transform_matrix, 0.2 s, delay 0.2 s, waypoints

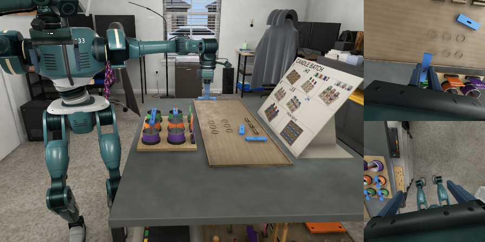R 416 1 275, 0 0 -100, 0 -100 0, 110. L 356 550 112, 1 1 -100, 92 -40 0, 17. Base. Camera 1312 128 430, -88 28 -38, 31 95 0
right matrix: 1.000 -0.001 0.000 0.416 -0.001 -1.000 0.001 0.001 0.000 -0.001 -1.000 0.275; gripper: 0.110
left matrix: 0.397 0.918 0.007 0.356 0.918 -0.398 0.006 0.550 0.008 0.004 -1.000 0.112; gripper: 0.017
base: 0.000 0.000 0.000

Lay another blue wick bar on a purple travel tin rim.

left matrix: 0.791 0.611 0.005 0.404 0.611 -0.791 0.009 0.460 0.009 -0.004 -1.000 0.126; gripper: 0.008
